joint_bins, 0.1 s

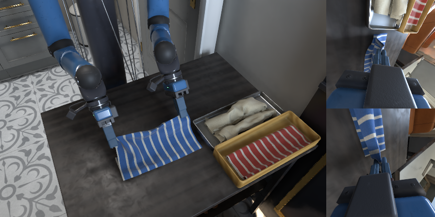R joints -7 -4 115 -4 -73 -84, 535 -179 99, 61 0 -79, 79 0 61, 10. L joints -22 0 111 -14 -76 112, 535 83 99, 60 0 -80, 80 0 60, 3. Torso joints 650. Base. Camera 1011 -237 790, -58 30 -76, 46 89 -1

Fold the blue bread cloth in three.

128 125 127 128 129 128 23 126 124 128 127 132 131 13 128 128 128 128
